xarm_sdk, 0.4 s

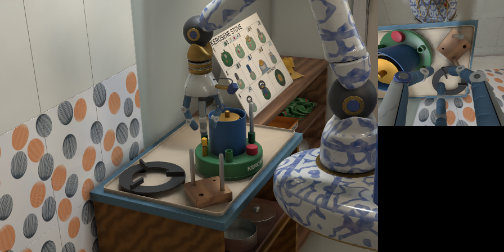R 422 66 979, 0 -1 -100, 54 84 -1, 33, tips 0 -25 147, 21 12 146, -21 13 147. Base. Camera -292 1380 1610, 46 -80 -39, -88 -48 -6
arm.set_servo_cartesian([421.8, 66.0, 978.9, -179.5, 0.0, 147.4])
arm.set_gripper_position(200)
arm.move_thumb(0.0, -24.6, 146.8)
arm.move_index(21.3, 12.2, 146.4)
arm.move_middle(-21.4, 12.7, 146.9)
base.move(0.0, 0.0, 0.0)

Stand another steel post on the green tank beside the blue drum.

arm.set_servo_cartesian([432.8, 115.4, 959.8, -180.0, 0.1, 147.4])
arm.move_thumb(0.0, -24.1, 146.1)
arm.move_index(20.6, 11.7, 146.6)
arm.move_middle(-21.3, 11.8, 146.2)
base.move(-0.1, 0.0, 0.0)
